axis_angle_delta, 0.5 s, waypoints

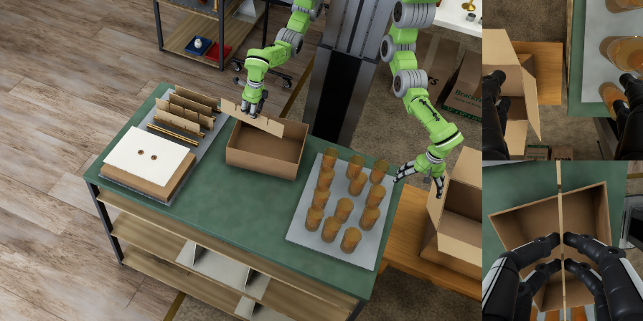R 446 -226 194, 1 -2 -100, -100 8 -1, 0, tips 18 -8 146, 18 7 147, -18 7 147, -18 -8 147. L 482 425 177, 0 0 -100, 0 -100 0, 126, tips 18 74 147, 18 -74 147, -18 -74 147, -18 74 147. Base. Camera 1588 208 1482, -56 -23 -79, -42 91 3

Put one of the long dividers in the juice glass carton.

right position: -2.7 7.3 -1.1; rotation: 0.59 0.47 -0.66 1.1; thumb: 0.0 0.4 -0.1; index: 0.0 -0.7 -0.3; middle: 0.0 -0.7 -0.3; ring: 0.0 0.8 -0.3
left position: 0.0 0.0 0.0
base: 0.0 0.0 0.0
